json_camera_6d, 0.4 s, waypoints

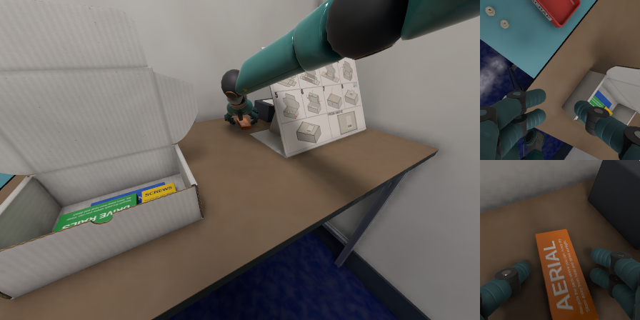R 12 -164 664, 12 18 98, 99 -11 -10, 61, tips 0 -39 145, 12 39 147, -12 39 147. L -435 9 15, 12 54 84, 35 -81 47, 29, tips 0 23 146, 12 -22 146, -12 -22 146. Base. Head -28 33. Camera 1045, 0 -84 -54
{"right": {"position": [0.012, -0.164, 0.664], "rotation": [-0.090, -0.978, 0.189, 0.989, -0.109, -0.097], "gripper": 0.061, "thumb": [0.000, -0.039, 0.145], "index": [0.012, 0.039, 0.147], "middle": [-0.012, 0.039, 0.147]}, "left": {"position": [-0.435, 0.009, 0.015], "rotation": [-0.928, -0.238, 0.287, 0.353, -0.810, 0.468], "gripper": 0.029, "thumb": [0.000, 0.023, 0.146], "index": [0.012, -0.022, 0.146], "middle": [-0.012, -0.022, 0.146]}, "base": [0.000, 0.000, 0.000], "head": [-0.489, 0.577]}

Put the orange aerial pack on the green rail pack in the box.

{"right": {"position": [0.012, -0.161, 0.665], "rotation": [-0.099, -0.977, 0.190, 0.988, -0.119, -0.094], "gripper": 0.034, "thumb": [0.000, -0.025, 0.145], "index": [0.012, 0.024, 0.147], "middle": [-0.012, 0.024, 0.147]}, "left": {"position": [-0.435, 0.009, 0.016], "rotation": [-0.928, -0.238, 0.287, 0.353, -0.810, 0.468], "gripper": 0.029, "thumb": [0.000, 0.024, 0.146], "index": [0.012, -0.022, 0.147], "middle": [-0.012, -0.022, 0.146]}, "base": [-0.001, 0.000, 0.000], "head": [-0.475, 0.578]}
